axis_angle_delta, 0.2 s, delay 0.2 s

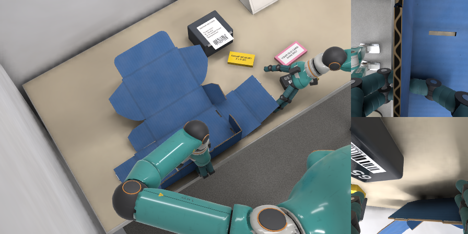R 505 -127 833, 39 65 -66, -88 46 -6, 126, tips 0 -75 146, 12 74 146, -12 75 147. L 413 213 803, 0 1 -100, 100 3 0, 0, tips 0 7 128, 12 -8 129, -12 -8 128. Base. Camera -159 493 2315, 44 -18 -88, -52 -85 -9

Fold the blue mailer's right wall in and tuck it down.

right position: 0.0 0.0 0.0; rotation: 0.35 0.85 -0.39 0.1; gripper: 12.6; index: 0.0 0.0 0.0; middle: 0.0 -0.1 0.0
left position: 0.0 0.0 -1.0; rotation: 0.15 0.97 -0.21 0.2; thumb: 0.0 -1.4 -1.0; index: 0.0 1.2 -0.7; middle: 0.0 1.0 -0.6
base: 0.0 0.0 0.0
